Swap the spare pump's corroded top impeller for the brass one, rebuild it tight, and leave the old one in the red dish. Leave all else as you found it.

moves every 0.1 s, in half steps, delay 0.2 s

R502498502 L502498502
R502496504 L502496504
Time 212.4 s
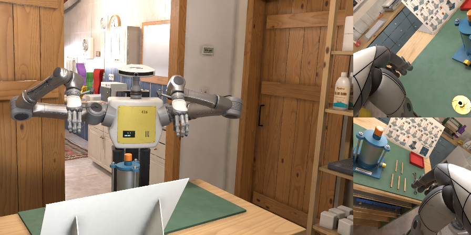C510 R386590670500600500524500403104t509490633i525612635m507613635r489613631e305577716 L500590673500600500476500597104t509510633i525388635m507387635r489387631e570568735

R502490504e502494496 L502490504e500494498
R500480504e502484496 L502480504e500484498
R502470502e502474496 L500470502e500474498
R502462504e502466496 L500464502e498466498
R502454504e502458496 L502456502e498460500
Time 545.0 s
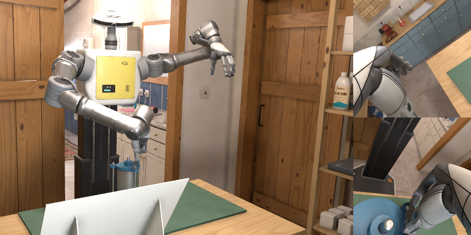C510 R459615633499600499491500600001t518539622i519563623m507548568r489546560e381544611 L547523695500600500444500583104t509510633i525388635m507387635r489387631e551494801

R494498498499610496500t500508497
R494498500502570494500t500508497i502491496
R496498501501528496500t500508498
Rt499507498
Rt499507498
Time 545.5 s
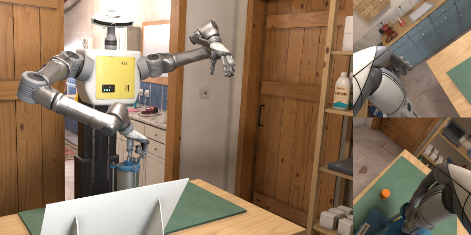C510 R458615632499600500581501559000t518539621i519563624m507548568r489546560e359540609 L546523695500600500444500583104t509510633i525388635m507387635r489387631e551494801

R497498501499496497500t500506498i501493497
R497498501501484498500t500502499i500498499
R497498501500466500500t500499500i500501500
R497498501500436500500
R499496502500408500500t500499500
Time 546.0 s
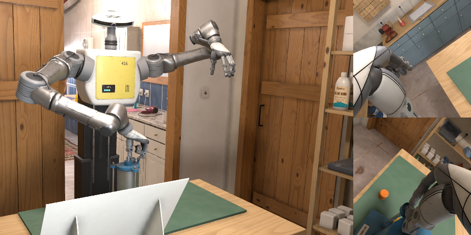C510 R458615632500600500580500561001t518539622i519564624m507548568r489546560e359541609 L546523695500600500444500583104t509510633i525388635m507387635r489387631e551494801

R499496502500394500500t500498500i500500499
R501498503500392500500t500496500i500502499
R499500504499392502500
R499500504497390501500
R497500503497390501500m500499504r500498504
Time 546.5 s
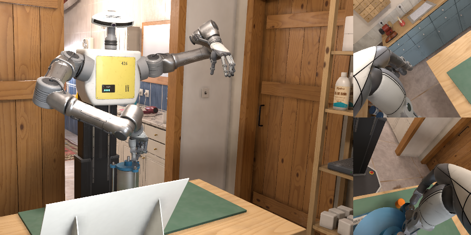C510 R458615633501600500514499599004t517537622i519566624m507548568r489546560e376545610 L547523694500600500444500583104t509510633i525388635m507387635r489387631e551494801

R497498503497390503500i499500500m500498507r500497507
R497498503497392503500t500499500m500499509r500498508
R497498501497392501500t500499501m500500507r500499506
R497498501497392501500m500501505r500500504e569454520
R496498501497392501500r500500503e564438518
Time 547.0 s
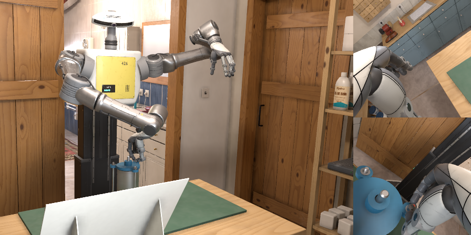C510 R458615633501600501425500566006t517535622i518568623m507546575r489543566e400539615 L547523695500600500444500583104t509510633i525388635m507387635r489387631e551494801

R494498500497390501500
R494496500497390501500
R496496501498392499500
R494498500498392499500m500500501
R494498498498390499500
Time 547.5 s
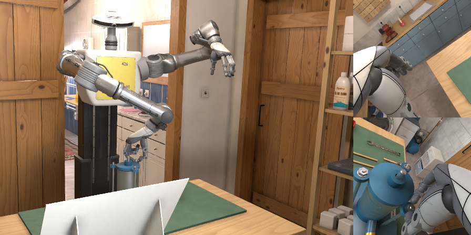C510 R458615633500600501403500475007t517534622i518568623m507547579r489543571e413526618 L547523695500600500444500583104t509510633i525388635m507387635r489387631e551495801

R496498499498392499500
R496498499498394499500e478462490
R494498498498392499500 Le502500494
R496498499500392500500
R496496499501392498500
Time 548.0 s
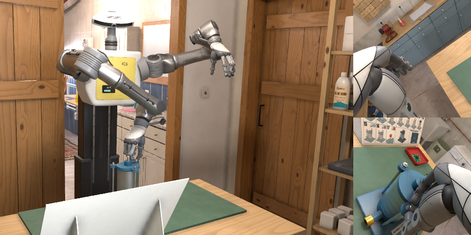C510 R458616633500600500467500406007t517534622i518568623m507547580r489543571e411514617 L547523695500600500444500583104t509510633i525388635m507387635r489387631e551495801

R496498501501392498500
R496496499501394498500
R498498499503392499500
R498498499503400499500e434468487
R496496499503436499500
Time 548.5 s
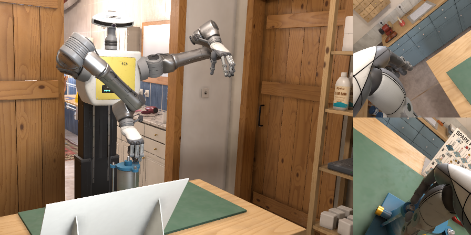C510 R457615633499600499560500420007t517534622i518568623m507547580r489543571e399502613 L546523695500600500444500583104t509510633i525388635m507387635r489387631e551494801

R496496499501476498500e475500493
hold
hold
Rt500502500i500499501
Rt501505500i501496501
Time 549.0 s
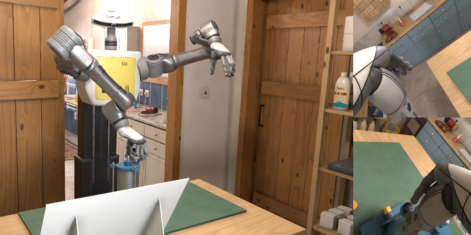C510 R458615632499600499591500458007t517534622i518568623m507547580r489543571e389497611 L546523695500600500444500583104t509510633i525388635m507387635r489387631e551494801

R496500499t501505500i501495500
Rt501505500i501494500
Rt500501499i500499499
Rt500504498i500496498m500500499r500500499
Rt501508497i501493496m500500496r500500497
Rt501511496i502490495
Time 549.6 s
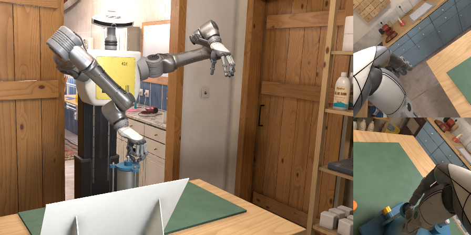C510 R458615632500600499590500457002t518538623i519564624m507547580r489543571e389498611 L546523695500600500444500583104t509510633i525388635m507387635r489387631e551494801

R497498501501504498500t501510497m500500496r500500497
R497498501501522498500t500509497m500500497r500500497
R497498501500548500500t501509497i501491496m500500497r500500497
R497498501500580500500t501509497m500500497r500500497e539538503
R499498502500604500500t501509497m500500497r500501497
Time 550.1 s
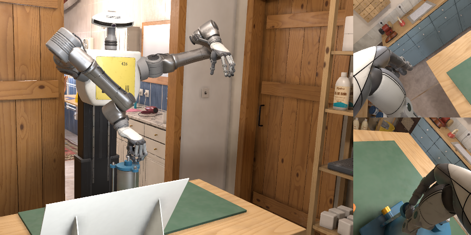C510 R457615632500600500585500448000t518539622i520563623m507547575r489544567e389499611 L546523695500600500444500583104t509510633i525388635m507387635r489387631e551494801

R499498504500614500500
R499498504499616502500t501510497m500500497r500501497e568556518
R499500504497616501500
R499500504497616501500t501510496m500501497r500501498
R499500502499618502500
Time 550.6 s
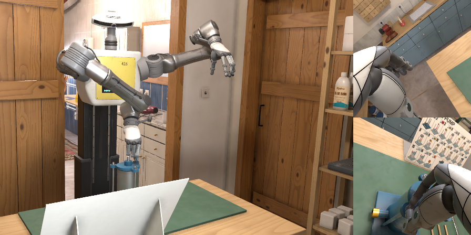C510 R457615633500600501508501400000t518538622i519563623m507547570r489545562e401511613 L547523695500600500444500583104t509510633i525388635m507387635r489387631e551494801

R499500502499618502500
R499498502499616502500t501510497r500501499e532534518
R499498502500616500500e532516518
R500498500500616500500t501510497e518518510
R500498500500616500500t501510496
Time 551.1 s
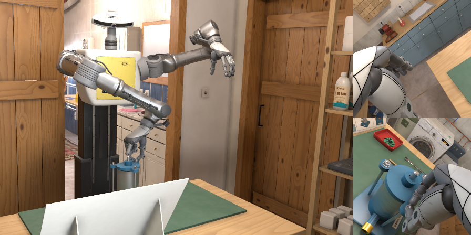C510 R458615633500600500418500443001t518539622i519563623m507548568r489546560e411525617 L546523695500600500444500583104t509510633i525388635m507387635r489387631e551494801

R499500497500616500500t501509496
R499500497501618498500t501509496
R499500497501616498500t500509497
R497498497501616498500t500509497
R497498497501618498500t500509497
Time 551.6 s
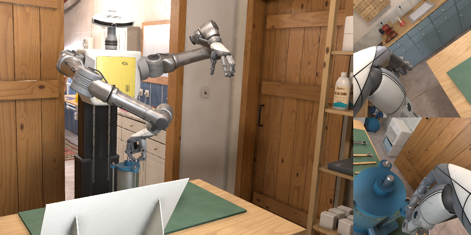C510 R459615633500600499410500543000t518540622i519563623m507548568r489546560e408533617 L547523695500600500444500583104t509510633i525388635m507387635r489387631e551494801

R497498497501618498500t500509497
R497500497501618498500t500509497
R495498496501618498500t500509497
R494498498501618496500t500509497
R494498498501616496500t500509497
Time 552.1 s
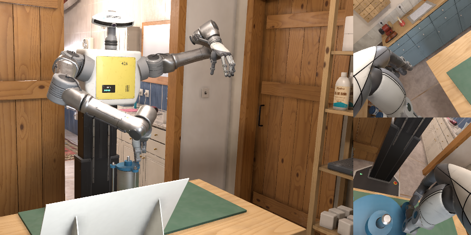C510 R459615633499600499492501600000t518539622i519563623m507548568r489546560e387541611 L546523695500600500444500583104t509510633i525388635m507387635r489387631e550494801

R494498498501618496500t500509497
R494498498501610496500t500509497
R494498500501570496500t500509497
R496498501501528496500t500508497
Rt500508497
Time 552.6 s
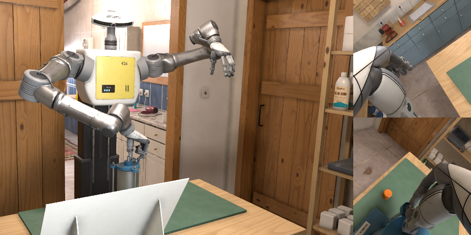C510 R458615632499600500579501561000t518540622i519564624m507548568r489546560e362539608 L546523695500600500444500583104t509510633i525388635m507387635r489387631e550494802

R497500501t500508497
R497500501501498498500t500506498i501493497
R497498501501484498500t500502499i500498499
R497498501500466500500t500499500i500501500
R497498501499436502500
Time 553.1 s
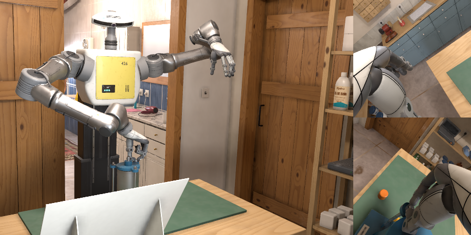C510 R458615632500600500581500558000t518540622i519564624m507548568r489546560e359537608 L546523695500600500444500583104t509510633i525388635m507387635r489387631e551494801

R499496502498408499500t500499500
R501496503500394500500t500498500i500500499
R501498503500390500500t499496500i500502499
R501500504499390502500
R499500504499390502500i500502500
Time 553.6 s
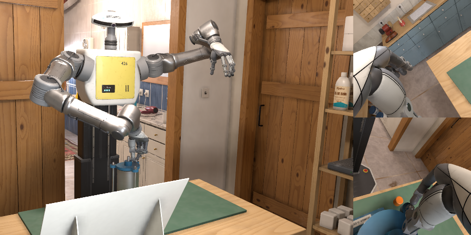C510 R458615632501600500524500597003t518538622i518566624m507548568r489546560e372542609 L546523695500600500444500583104t509510633i525388635m507387635r489387631e551494801

R497498503497392501500i500500501m500499503r500499503
R497498503497392501500t500499500m500499507r500499506
R497498503497390503500m500498508r500499506
R497498503497390503500t500499501m500499508r500499506
R495498502497392501500m499500505r500499505
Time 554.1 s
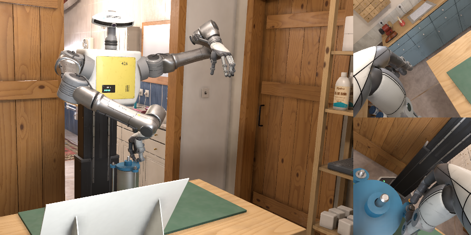C510 R458615633501600501432500574006t517535622i518568624m507547573r489545564e397539613 L547523695500600500444500583104t509510633i525388635m507387635r489387631e550494801

R496498501497392501500m499501503r500499504
R494498500497390501500i500500499m500501502
R494498500496390501500r500499501
R496498501496390499500m500500501
R496496501498392499500
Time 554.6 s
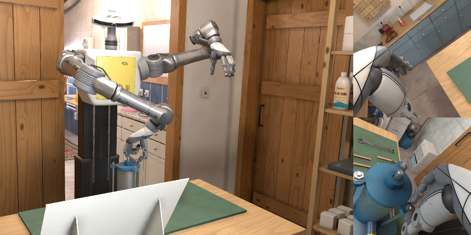C510 R458615633500600501401500485007t517534623i518568624m507547579r489544570e411530617 L547523695500600500444500583104t509510633i525388635m507387635r489387631e551494801

R496496499498392499500
R496498499498392499500
R496498499500392500500
R494498498500392500500
R494498498500392500500e464444487
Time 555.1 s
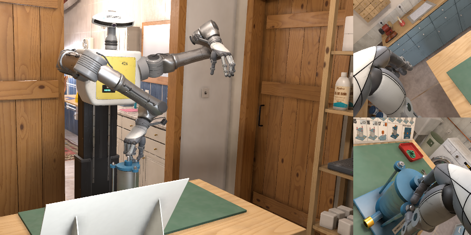C510 R458616633500600500458500409007t517534623i518568623m507547580r489543571e412517617 L547523695500600500444500583104t509510633i525388635m507387635r489387631e551494801

R496498499501392498500
R498496499501392498500t500499500
R498496499501392498500e441450486
R496498499501392498500r500500501
R496498499501400498500e433468485
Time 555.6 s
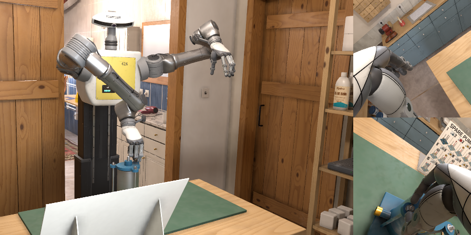C510 R458615633499600500552500415007t517534623i518568623m507547580r489543571e402504614 L546523695500600500444500583104t509510633i525388635m507387635r489387631e551494801

R496496499501436498500
R494498498503476499500
R498498499
hold
Rt501502500i500499500
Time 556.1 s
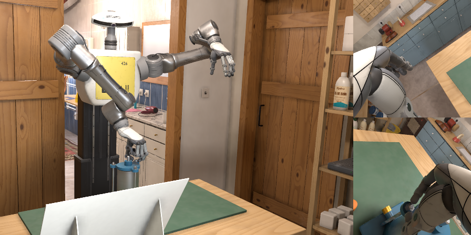C510 R457615632499600499591501458008t517533622i518568623m507547580r489543572e391496612 L546523695500600500444500583104t509510633i525388635m507387635r489387631e551494801

Rt501505500i500496501e491512497
R497498501t501505500
Rt501505500i500495500
Rt500501500i500494500
Rt500501499i500498499
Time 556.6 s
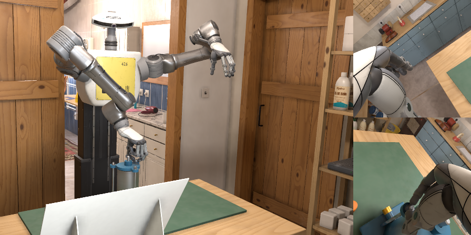C510 R458615632499600500590501457002t517537623i518565624m507547580r489543572e389497611 L546523695500600500444500583104t509510633i525388635m507387635r489387631e551495801

Rt501505498i501495497m500500499r500500499
Rt501510497i501493496m500500497r500500497
R496500501501504498500t501512496i502491495m500500496e493512495
R497498501501524498500t501511496r500500497e492530493
R497500501500548500500t501510496m500500497r500500497
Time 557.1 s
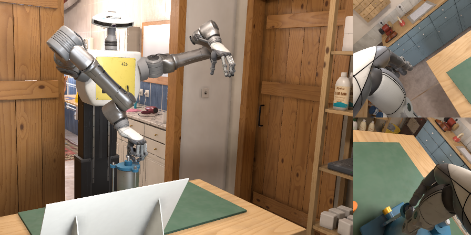C510 R458615632499600500590501457000t518538622i519563623m507547578r489543570e389497611 L547523695500600500444500583104t509510633i525388635m507387635r489387631e551495801

R497502501500576500500t501510497i501492497m500500497r500500497
R499502504500598500500t501510497m500500497r500500497e561546509
R499502504500608500500t501510497m500500497r500500497
R499502504497610501500t501509497i501493497m500500497r500501497e579550522
R499502504497610501500t501506498i501496499m500500497
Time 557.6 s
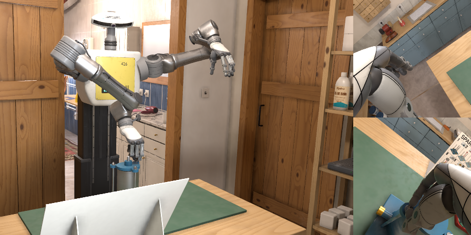C510 R457615632500600501550501413000t518539622i519562623m507547573r489543565e393506611 L546523695500600500444500583104t509510633i525388635m507387635r489387631e551495801

R499504504499612502500t500505498i500497499m500501499r500502499
R499504502499612502500
R499504502499610502500m500500502r500500501
R499504502500610500500e532542518
R499504502500610500500e532522518
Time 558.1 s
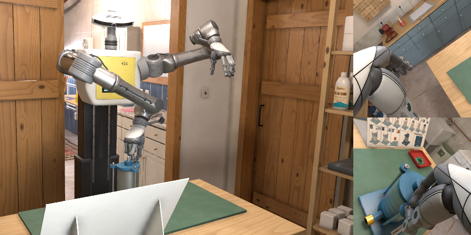C510 R458615633500600500464500407000t518539622i519562623m507548570r489545563e408520615 L546523695500600500444500583104t509510633i525388635m507387635r489387631e551494801

R499502502500610500500
R502502501500610500500t500504499m500500502r500500501
R500504500500612500500t500504499
R498504499500612500500t500503499i501495498r500500501
R498504499501610498500
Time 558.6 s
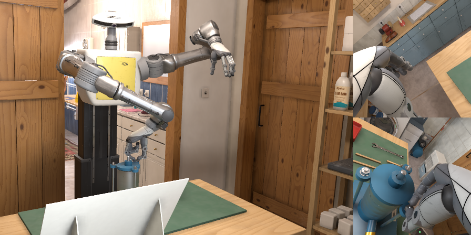C510 R458615633500600500401500488000t518540621i519564624m507547573r489545564e412529618 L547523695500600500444500583104t509510633i525388635m507387635r489387631e551494801

R498504499501610498500
R498502499501610498500
R498502499501610498500
R498504499501612498500
R499504497501612498500
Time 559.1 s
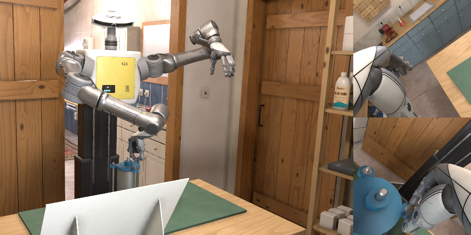C510 R459615633500600499436500577000t518540621i519563623m507547574r489545565e400539614 L546523695500600500444500583104t509510633i525388635m507387635r489387631e551494801

R497504497503612499500
R496504499501612498500
R496504499501612498500
R496504499501612498500
R494504498501610498500e409492500
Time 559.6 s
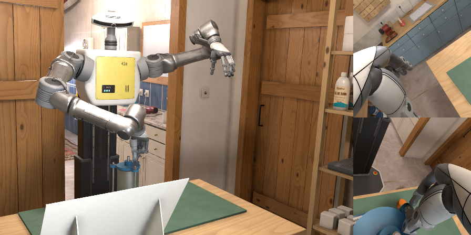C510 R459615633499600499529501596000t518539621i519562623m507547574r489545565e376545610 L546523695500600500444500583104t509510633i525388635m507387635r489387631e550494801

R494504498501604496500
R496502501501574496500
R496502501501542496500
R497504501501524498500
R497504501500520500500
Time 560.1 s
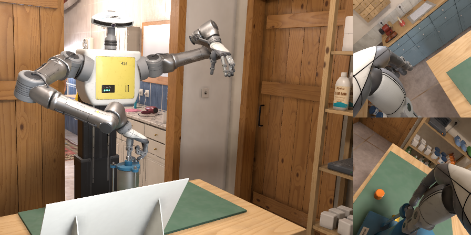C510 R458615632499600500590501544000t518539622i519562623m507547574r489545565e357539609 L546523695500600500444500583104t509510633i525388635m507387635r489387631e551494801

R496504501500520500500
R496504501500518500500t501506499i500498500
R495504502500518500500
R498504506500518500500e500504500
R499504510500516500500e483560513
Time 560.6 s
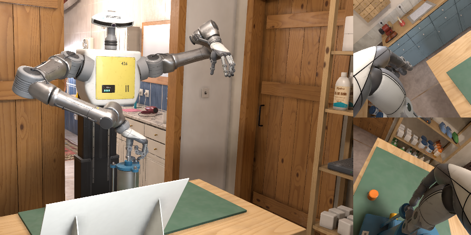C510 R458615632500600500596500528000t518538622i519562623m507547574r489545565e356535608 L546523695500600500444500583104t509510633i525388635m507387635r489387631e551494801

R502504511500516500500e466628535
R504504512501516498500e466686566
R498504499500520500500e473684582
R494506494500516500500t501508498i500498499e488612557
R498504495497508501500t501507498i501495498m500500499e498540523
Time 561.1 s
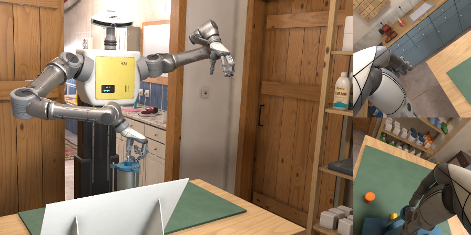C510 R458615633500600501599499514001t517536623i519561623m507547574r489545565e350556615 L546523694500600500444500583104t509510633i525388635m507387635r489387631e551494801

Rt501505499i501495498
hold
R496500499500500500500t500506498
hold
hold
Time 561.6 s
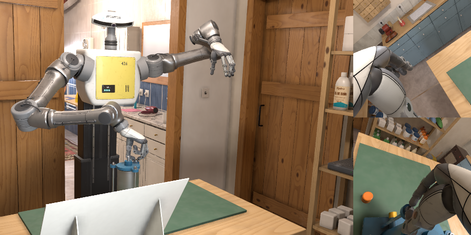C510 R458615633500600500600500508001t518538623i519562623m507547573r489545565e348570622 L546523695500600500444500583104t509510633i525388635m507387635r489387631e551494801

hold
R497502497t500503499i500497499m500500501
R497504497500498500500t500501500i500499500m500500501
Rt500499500i500501500m500500499
R497502497m500500499
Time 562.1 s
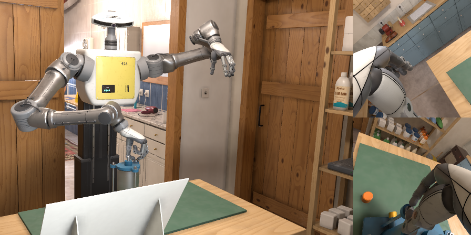C510 R458614633500600500600500509000t518538622i519562623m507547573r489545565e348570622 L546523695500600500444500583104t509510633i525388635m507387635r489387631e551494801

R497482497t500498500i500502500
R496456499500496500500
R496428501500468500500t499496500i499504500m500500502r500500501
R485414499500436500500t499495500i499506501m500500505r500499504
R456432487500414500500m500500506r500499505
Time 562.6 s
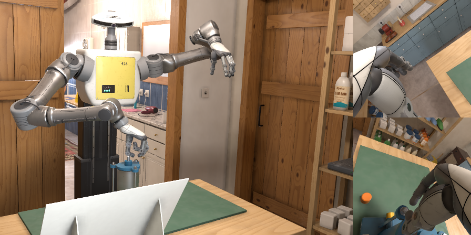C510 R458609632500600500599500513003t517536623i519564623m507547572r489545565e348568621 L546523694500600500444500583104t509510633i525388635m507387635r489387631e551494801

R425460471500402500500m500500505
R405484462502398501500r500500503
R400494460502396501500m500500502e503484492
R399500462502396501500
R398500464501396503500
